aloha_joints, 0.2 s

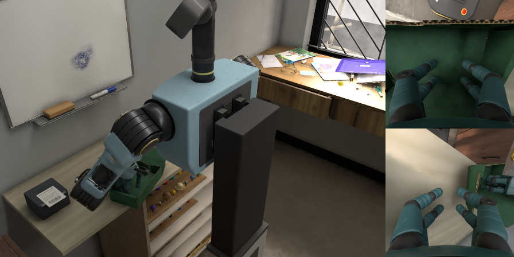R joints 30 40 -44 70 -89 80 79, 439 -201 911, -20 61 -76, -23 73 64, 24, tips 19 -20 131, 19 20 131, -19 20 131, -19 -20 131. L joints 30 23 -69 94 -147 86 170, 374 61 871, 4 2 -100, -30 95 1, 44, tips 18 30 131, 19 -30 131, -19 -30 131, -19 30 131. Torso joints 871. Base. Camera -526 713 1865, 55 -63 -55, -76 -65 0
[0.518, 0.396, -1.200, 1.646, -2.569, 1.496, 2.975, 0.39, 0.018, 0.030, 0.131, 0.019, -0.030, 0.131, -0.019, -0.030, 0.131, -0.019, 0.030, 0.131, 0.519, 0.693, -0.763, 1.213, -1.551, 1.393, 1.384, 0.22, 0.019, -0.020, 0.131, 0.019, 0.020, 0.131, -0.019, 0.020, 0.131, -0.019, -0.020, 0.131, 0.871, 0.000, 0.000, 0.000]

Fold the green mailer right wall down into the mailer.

[0.511, 0.388, -1.207, 1.611, -2.577, 1.465, 2.965, 0.39, 0.018, 0.030, 0.131, 0.019, -0.030, 0.131, -0.019, -0.030, 0.131, -0.019, 0.030, 0.131, 0.522, 0.689, -0.764, 1.206, -1.553, 1.393, 1.382, 0.22, 0.019, -0.020, 0.131, 0.019, 0.020, 0.131, -0.019, 0.021, 0.131, -0.019, -0.020, 0.131, 0.871, 0.000, 0.000, 0.000]
